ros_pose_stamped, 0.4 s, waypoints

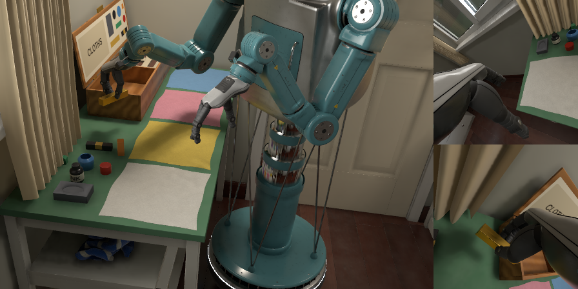R 449 -361 856, 1 0 -100, 26 -97 0, 16, tips 16 32 124, 22 63 125, 5 64 125. L 431 116 949, 0 0 -100, -100 0 0, 96, tips 15 12 123, 21 -106 124, 4 -106 125. Base. Camera 1072 846 1493, -57 -64 -52, -77 63 7
right_pose: {position: {x: 0.4489, y: -0.3615, z: 0.8555}, orientation: {x: -0.991, y: -0.131, z: -0.003, w: 0.002}}
right_gripper: {position: 0.0160}
right_thumb: {thumb_x: 0.0155, thumb_y: 0.0321, thumb_z: 0.1238}
right_index: {index_x: 0.0219, index_y: 0.0627, index_z: 0.1250}
right_middle: {middle_x: 0.0050, middle_y: 0.0636, middle_z: 0.1252}
left_pose: {position: {x: 0.4310, y: 0.1163, z: 0.9486}, orientation: {x: 0.707, y: -0.707, z: 0.000, w: 0.000}}
left_gripper: {position: 0.0960}
left_thumb: {thumb_x: 0.0152, thumb_y: 0.0120, thumb_z: 0.1231}
left_index: {index_x: 0.0212, index_y: -0.1056, index_z: 0.1242}
left_middle: {middle_x: 0.0041, middle_y: -0.1062, middle_z: 0.1253}
base: {forward: 0.0000, left: 0.0000, turn_left: 0.000}

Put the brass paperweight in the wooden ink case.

right_pose: {position: {x: 0.3394, y: -0.4688, z: 0.8745}, orientation: {x: -0.974, y: -0.227, z: 0.002, w: 0.000}}
right_gripper: {position: 0.0010}
right_thumb: {thumb_x: 0.0184, thumb_y: 0.0601, thumb_z: 0.1118}
right_index: {index_x: 0.0203, index_y: 0.0430, index_z: 0.1171}
right_middle: {middle_x: 0.0050, middle_y: 0.0527, middle_z: 0.1208}
left_pose: {position: {x: 0.4308, y: 0.1163, z: 0.9488}, orientation: {x: 0.707, y: -0.707, z: 0.000, w: 0.000}}
base: {forward: -0.0002, left: -0.0002, turn_left: 0.000}
